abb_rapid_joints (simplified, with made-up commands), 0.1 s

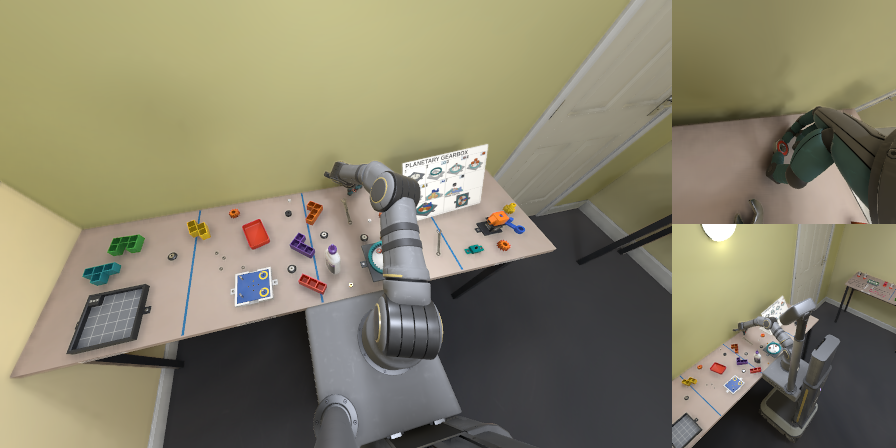R joints 17 68 29 66 100 -52 -78, 638 -86 -3, 0 0 -100, 55 -84 0, 8, tips 15 24 90, 15 53 91, 6 37 58. Torso joints 472. Base. Camera 10 142 715, 55 -13 -82, -23 -97 0
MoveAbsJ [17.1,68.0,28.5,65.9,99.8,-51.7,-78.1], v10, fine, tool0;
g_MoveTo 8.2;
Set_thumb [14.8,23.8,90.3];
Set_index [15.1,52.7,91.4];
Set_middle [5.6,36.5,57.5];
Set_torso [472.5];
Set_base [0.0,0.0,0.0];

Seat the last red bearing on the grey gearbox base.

MoveAbsJ [17.2,67.6,28.5,66.6,99.7,-51.7,-77.8], v30, fine, tool0;
g_MoveTo 0.0;
Set_thumb [14.7,28.2,88.2];
Set_index [16.1,46.5,89.1];
Set_middle [5.6,36.5,55.8];
Set_base [0.1,-0.1,0.0];
